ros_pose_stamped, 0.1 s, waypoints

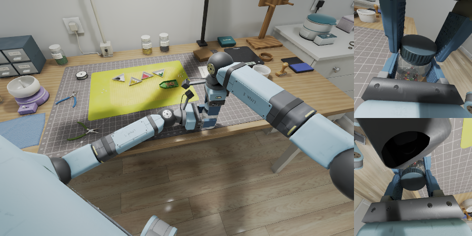R 604 184 104, 0 0 -100, 80 60 0, 53. L 605 183 52, 65 -76 -9, -76 -65 0, 63. Camera 134 42 576, 56 35 -75, 53 -85 0
right_pose: {position: {x: 0.6045, y: 0.1845, z: 0.1039}, orientation: {x: -0.449, y: -0.894, z: 0.001, w: 0.002}}
right_gripper: {position: 0.0527}
left_pose: {position: {x: 0.6053, y: 0.1833, z: 0.0524}, orientation: {x: 0.670, y: -0.307, z: 0.614, w: 0.282}}
left_gripper: {position: 0.0626}

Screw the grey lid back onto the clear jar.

right_pose: {position: {x: 0.6044, y: 0.1846, z: 0.1020}, orientation: {x: -0.452, y: -0.892, z: -0.001, w: -0.003}}
right_gripper: {position: 0.0797}
left_pose: {position: {x: 0.6054, y: 0.1835, z: 0.0525}, orientation: {x: 0.673, y: -0.302, z: 0.617, w: 0.274}}
left_gripper: {position: 0.0936}
